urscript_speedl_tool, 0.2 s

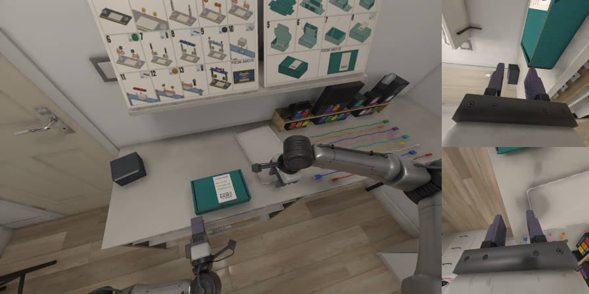R 213 515 229, 0 100 0, -26 0 97, 40. L -82 581 88, -25 7 97, 1 100 -7, 40. Base. Head -14 54. Camera 676, 0 81 59, 100 0 0

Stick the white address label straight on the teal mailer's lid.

halt
